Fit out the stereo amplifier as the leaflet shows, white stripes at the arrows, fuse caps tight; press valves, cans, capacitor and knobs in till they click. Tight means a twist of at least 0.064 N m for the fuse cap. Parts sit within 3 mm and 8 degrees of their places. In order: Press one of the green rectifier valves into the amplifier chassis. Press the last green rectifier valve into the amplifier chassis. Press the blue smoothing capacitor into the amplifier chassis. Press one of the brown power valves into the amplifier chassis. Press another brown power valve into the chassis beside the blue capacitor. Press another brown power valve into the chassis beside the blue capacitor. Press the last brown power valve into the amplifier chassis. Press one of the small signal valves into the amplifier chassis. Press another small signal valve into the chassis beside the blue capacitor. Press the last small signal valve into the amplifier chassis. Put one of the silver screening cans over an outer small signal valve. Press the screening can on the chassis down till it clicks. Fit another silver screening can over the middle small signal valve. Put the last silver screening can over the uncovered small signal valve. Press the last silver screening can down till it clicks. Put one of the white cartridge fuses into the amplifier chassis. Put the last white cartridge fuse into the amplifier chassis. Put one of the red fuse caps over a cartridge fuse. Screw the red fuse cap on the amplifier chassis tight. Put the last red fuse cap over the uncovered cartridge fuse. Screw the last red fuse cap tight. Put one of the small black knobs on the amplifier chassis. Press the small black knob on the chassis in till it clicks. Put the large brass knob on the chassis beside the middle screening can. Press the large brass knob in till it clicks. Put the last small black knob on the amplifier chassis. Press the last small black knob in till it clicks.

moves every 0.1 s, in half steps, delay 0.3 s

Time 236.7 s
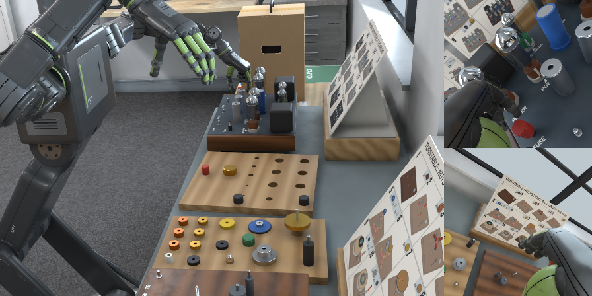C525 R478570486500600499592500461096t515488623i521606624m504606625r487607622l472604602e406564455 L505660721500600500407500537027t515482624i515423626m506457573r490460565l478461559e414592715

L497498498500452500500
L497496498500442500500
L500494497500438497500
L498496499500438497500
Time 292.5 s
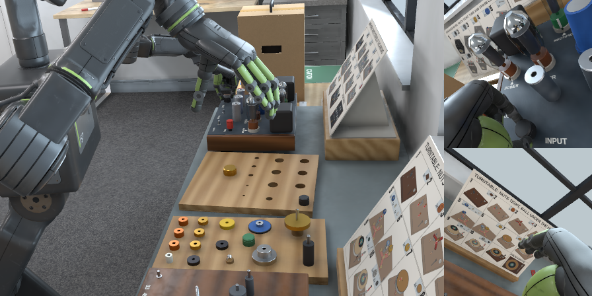C525 R501570439500600499598500478096t515488623i521606624m504606625r487607622l472604602e436564395 L491662710500600501406501465010t516469624i515433626m506455562r490457556l478458551e417596651

L482484491i500499500r500502506l500501504
L477490490497500500500t499502500m500500506l501502504
L480500490m500499504r500500503l501501505
L489506491m500499503r500500502
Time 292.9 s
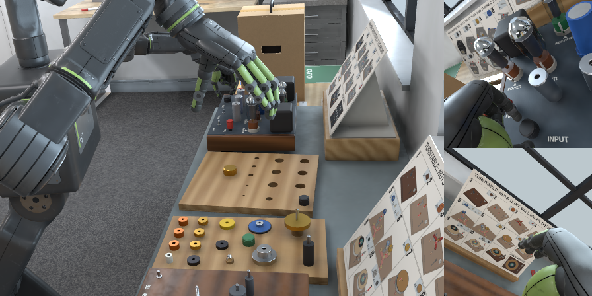C525 R501570439500600499598500478096t515488623i521606624m504606625r487607622l472604602e436564395 L490658709500600501406501465019t516476624i515428626m506455565r490459558l478459552e414594651

L494510495m500500502r500500502l500499503
L497512498m500500502r500500502l500500502
L497518498r500500502
L497524498m500500502r500500502
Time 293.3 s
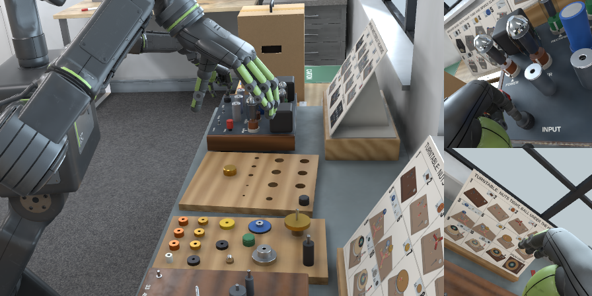C525 R501570439500600499598500478096t515488623i521606624m504606625r487607622l472604602e436564395 L487659708500600500406500465021t515478624i515428626m506455571r490460563l479461558e409593652

L496524499
Li501500500
L496516499m500501501
L496508499
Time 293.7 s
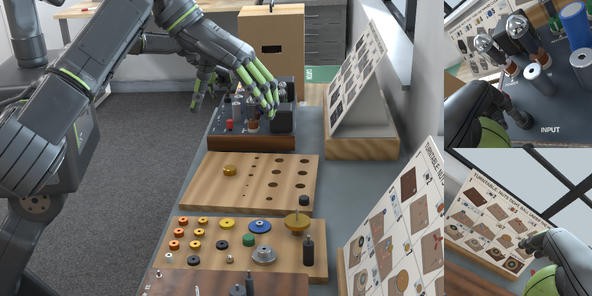C525 R501570438500600500598500478096t515488623i521606624m504606625r487607622l472604602e436564395 L487659708503600501407503465021t515478624i515429625m506456573r490460566l479461560e409594652

L497500498
L497492498
L498492496
hold
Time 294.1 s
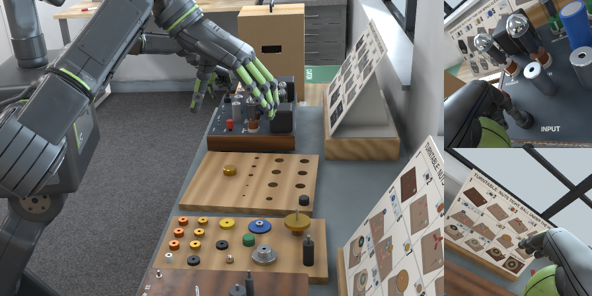C525 R501570439500600500598500478096t515488623i521606624m504606625r487607622l472604602e436564395 L486659708502600500406502465021t515478624i515428625m506457574r490460566l479461560e409593652

hold
hold
L498490499t500506500i500494500
L498482499t500509500i500491500
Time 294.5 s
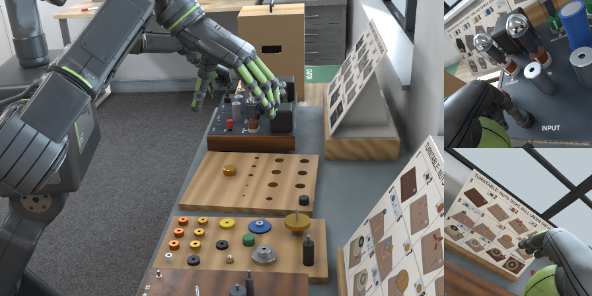C525 R501570439500600499598500478096t515488623i521606624m504606625r487607622l472604602e436564395 L486659708500600500406500465020t515478624i516428625m506457574r490460566l479461560e409593652

L498466496i499492500
L498452486
L499450456
L500458424
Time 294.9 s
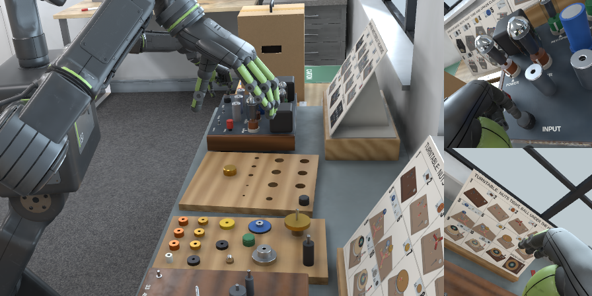C525 R501570439500600499598500478096t515488623i521606624m504606625r487607622l472604602e436564395 L486657708500600500406500465027t515482624i516423625m506457574r490460566l479461560e409593652

L502472406
L503482398
L504486394e463496499
L505488395500500500500e473500499
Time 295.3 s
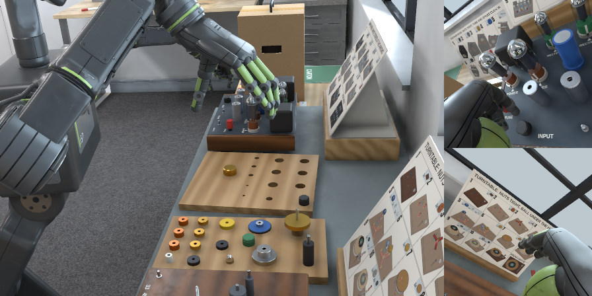C525 R501570439500600499598500478096t515488623i521606624m504606625r487607622l472604602e436564395 L487648699500600500406500465033t515487624i515420625m506457574r490460566l479461560e400590653

L504490394e480500500
L505490395e492500501
L505500395
L504510397
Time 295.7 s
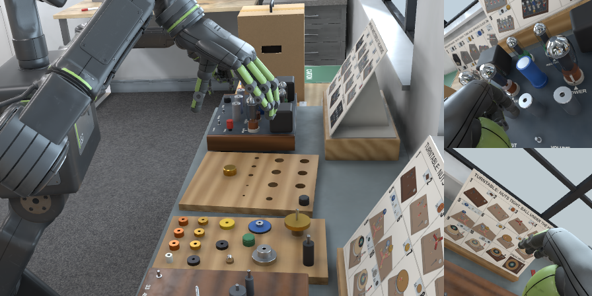C525 R501570439500600499598500478096t515488623i521606624m504606625r487607622l472604602e436565395 L488646677500600500406500465034t515487624i515419625m506457574r490460566l479461560e392588652

L503520398
L504528400
L505532402
L503532401
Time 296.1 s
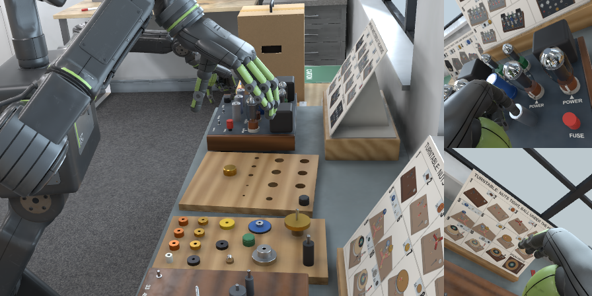C525 R501570439500600499598500478096t515488623i521606624m504606625r487607622l472604602e436564395 L490647652500600500406500465034t515487624i515419625m506457574r490460566l479461560e392588652

L503532401
L505532402
L505532402
L503532401
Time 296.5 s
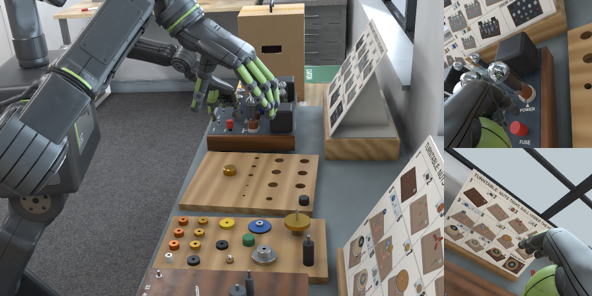C525 R501570439500600499598500478096t515488623i521606624m504606625r487607622l472604602e436564395 L491653633500600500406500465034t515487624i515419625m506457574r490460566l479461560e398590653

L502530403e577526486
L504530404e580528481
L503526414e577528476
L501524430e564524476
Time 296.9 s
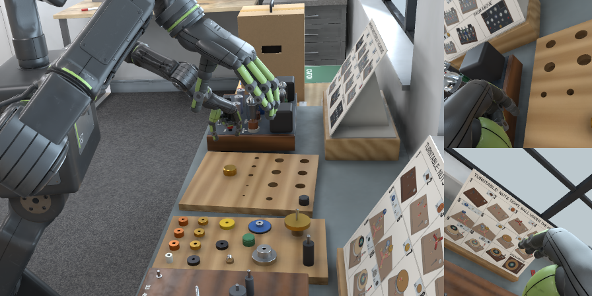C525 R501570439500600499598500478096t515488623i521606624m504606625r487607622l472604602e436564395 L493660612500600500406500465034t515487624i515419625m506457574r490460566l479461560e412595652

L501516450498500499500
L500510467
L499504484
hold
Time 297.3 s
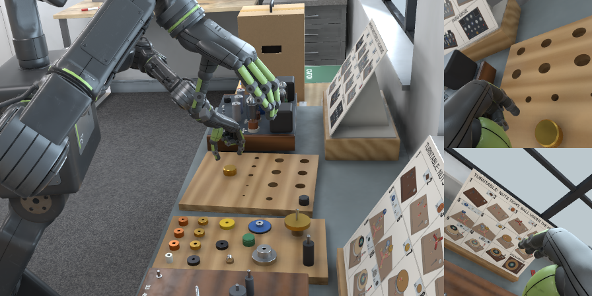C525 R501570439500600499598500478096t515488623i521606624m504606625r487607622l472604602e436564395 L494667593500600501406500465034t515487624i515419625m506457574r490460566l479461560e429600647

hold
hold
hold
L498498503
hold
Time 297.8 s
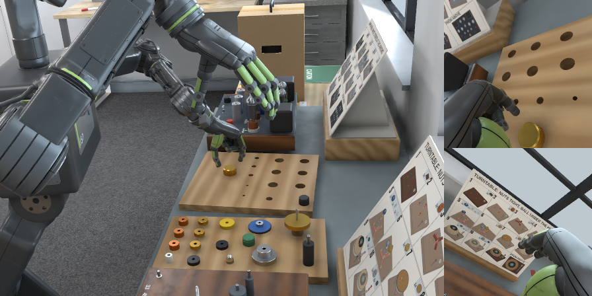C525 R501570439500600500598500478096t515488623i521606624m504606625r487607622l472604602e436564395 L494669589500600500406500465034t515487624i515419625m506457574r490460566l479461560e432602645

L498500503
hold
hold
hold
L497504500
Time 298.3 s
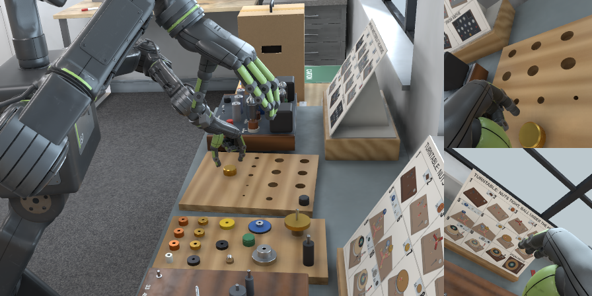C525 R501570439500600500598500478096t515488623i521606624m504606625r487607622l472604602e436564395 L494669589500600500406500465034t515487624i515419625m506457574r490460566l479461560e432602645

L497510500
L497518500
L499524502
L499520502
L497510500
